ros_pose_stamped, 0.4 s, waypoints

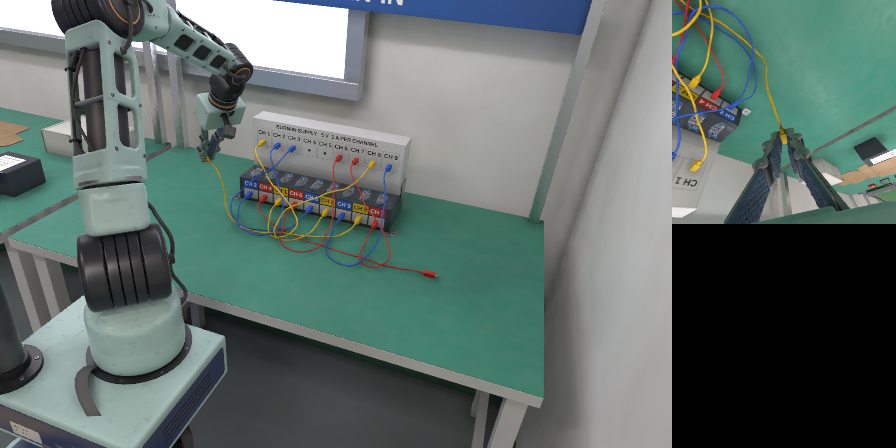R 590 232 181, 25 44 -87, -87 49 0, 11. Base. Camera -407 -434 674, 82 26 -50, 34 -94 6
pose: {position: {x: 0.5903, y: 0.2322, z: 0.1815}, orientation: {x: -0.489, y: 0.833, z: 0.130, w: 0.225}}
gripper: {position: 0.0107}
base: {forward: 0.0000, left: 0.0000, turn_left: 0.000}

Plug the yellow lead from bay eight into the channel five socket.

pose: {position: {x: 0.6426, y: 0.1230, z: 0.1902}, orientation: {x: -0.298, y: 0.919, z: 0.081, w: 0.247}}
gripper: {position: 0.0000}
base: {forward: 0.0002, left: 0.0000, turn_left: 0.000}
